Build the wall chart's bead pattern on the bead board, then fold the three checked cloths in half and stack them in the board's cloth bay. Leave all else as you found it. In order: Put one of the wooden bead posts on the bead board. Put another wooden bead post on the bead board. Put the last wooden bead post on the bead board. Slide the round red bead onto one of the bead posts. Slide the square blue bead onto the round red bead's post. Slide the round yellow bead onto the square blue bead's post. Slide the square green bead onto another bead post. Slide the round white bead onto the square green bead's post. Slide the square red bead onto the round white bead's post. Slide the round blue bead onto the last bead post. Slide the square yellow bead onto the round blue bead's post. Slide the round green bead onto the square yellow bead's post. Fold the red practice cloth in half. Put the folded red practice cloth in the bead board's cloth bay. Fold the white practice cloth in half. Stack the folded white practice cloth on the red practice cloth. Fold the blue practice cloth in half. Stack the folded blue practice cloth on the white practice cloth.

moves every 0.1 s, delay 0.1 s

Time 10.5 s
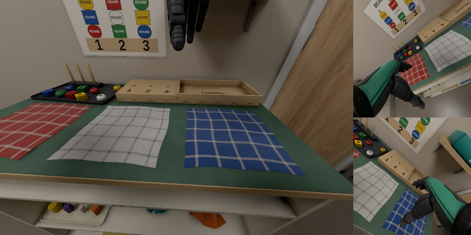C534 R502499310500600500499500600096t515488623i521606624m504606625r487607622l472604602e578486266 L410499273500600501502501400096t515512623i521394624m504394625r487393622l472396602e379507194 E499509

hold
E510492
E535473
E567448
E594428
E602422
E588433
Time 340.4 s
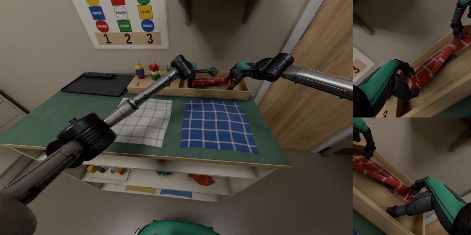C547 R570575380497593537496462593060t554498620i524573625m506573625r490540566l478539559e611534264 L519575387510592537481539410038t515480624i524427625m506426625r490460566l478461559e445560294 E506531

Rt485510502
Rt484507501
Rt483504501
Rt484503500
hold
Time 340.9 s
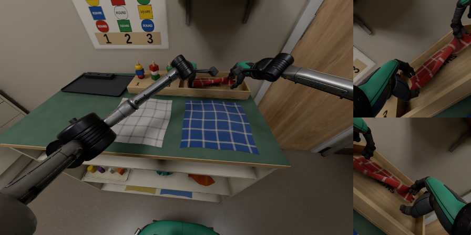C547 R570575380497593537496462593041t526517625i524573625m506573625r490540566l478539559e611534264 L519575387510592537481539410038t515480624i524427625m506426625r490460566l478461559e445560294 E506531

hold
hold
R500499500499500500500
R500499500498500500500
R500498500496500501500
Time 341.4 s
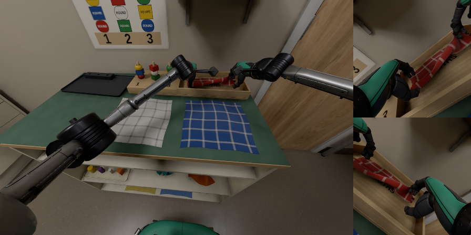C547 R570575380497593537496463593040t515519625i524573625m506573625r490540566l478539559e611534264 L519575387510592537481539410038t515480624i524427625m506426625r490460566l478461559e445560294 E506531

R500498499494501501500
R500497499492501501500
R500497499490501501500
R500497500489500501500
R500497500489500501500
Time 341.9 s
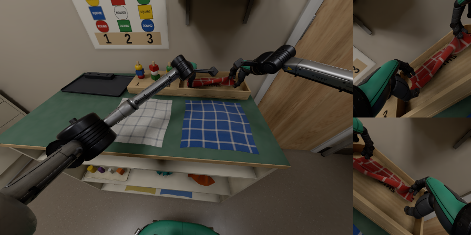C547 R570574380496596526497474596040t515519625i524574625m506573625r490540566l478539559e609531267 L519575387510592537481539410038t515480624i524427625m506426625r490460566l478461559e445560294 E506531

R500496499489501501500
R500496499489501501500
R500497499489501501500
R501497500489501501500
R500497500489500501500
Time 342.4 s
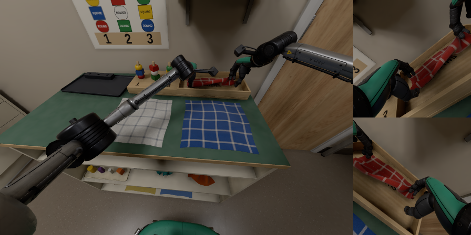C547 R570573379494600507499493600040t515519625i524574625m506573625r490540566l478539559e604529272 L519575387510592537481539410038t515480624i524427625m506426625r490460566l478461559e445560294 E506531

R500497499489500501500
R500498498489501500500
R500499497489501500500
R499500495489500501500
R499501492489500501500
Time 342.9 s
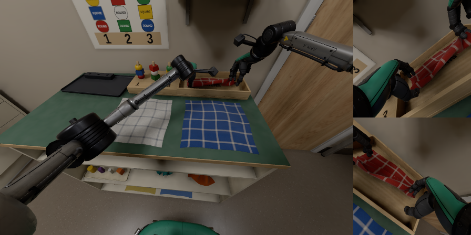C547 R570572378493599489500511599040t515519625i524574625m506573625r490540566l478539559e595527278 L519575387510592537481539410038t515480624i524427625m506426625r490460566l478461559e445560294 E506531

R499502490489500501500
R498502489489500501500
R498502485492500501500
R498502481495500501500
R499504482497500500500
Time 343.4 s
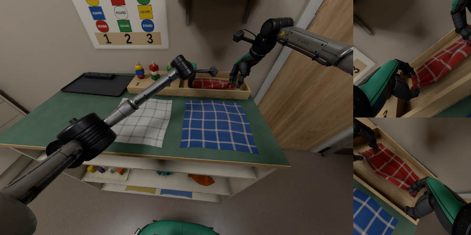C547 R569573372490595470499531595040t515519625i524574625m506573625r490540566l478539559e590526280 L519575387510592537481538410038t515480624i524427625m506426625r490460566l478461559e445560294 E506531

R499506486498500500500
R499508492
R499508496
R500505499
hold
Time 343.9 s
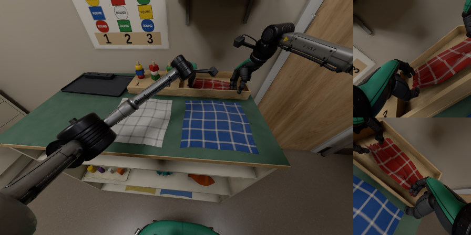C547 R568576366490594467499533594040t515519625i524573625m506573625r490540566l478539559e596527277 L519575387510592537481539410038t515480624i524427625m506426625r490460566l478461559e445560294 E506531

R500500500
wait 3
Ri498494501m498510500
hold
Ri498493501m498509500
Ri499491499m499504500
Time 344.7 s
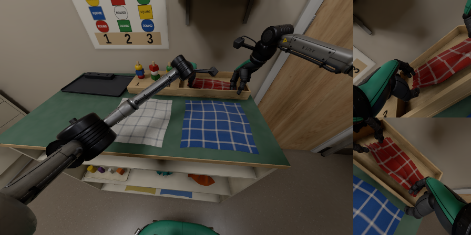C547 R569577366490594467499533594041t515519625i522569626m505580625r490540566l478539559e596528277 L519575387510592537481539410038t515480624i524427625m506426625r490460566l478461559e445560294 E506531

Ri499493499
hold
hold
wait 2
R500499500501500500500 L500498500498500501500
R500497500502500500500 L500496500497501501500e501492504
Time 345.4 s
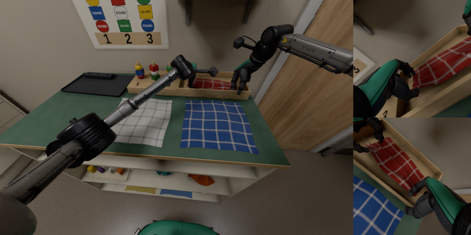C547 R569577366490594467499533594039t515519625i521561625m504584625r490540566l478539559e596528277 L519575387510592537481539410038t515480624i524427625m506426625r490460566l478461559e445560294 E506531

R500495500503500500500e505494496 L500493500495501501500
R500493500504500500500e506494496 L499493500493501501500
R500491500505500499500 L500490500491501500500
R500491499505500499500 L499490500490501501500
R500490500506500499500 L500488501490501501500
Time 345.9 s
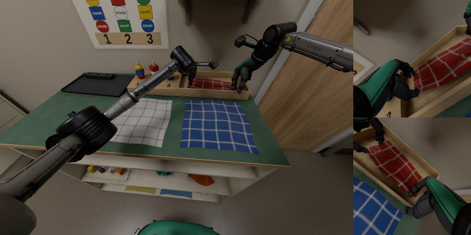C547 R569575366490595471499529596039t515519625i521561625m504584625r490540566l478539559e599526275 L519573387509595529479531407038t515480624i524427625m506427625r490460566l478461559e447555296 E506531

R499491500506500500500 L500488500490501501500
R500491500505500500500 L500490500491500501500
R500492500504500500500 L500491500493500501500
R500494500504500500500 L500493500495501501500
R500496500 L500495500496501500500
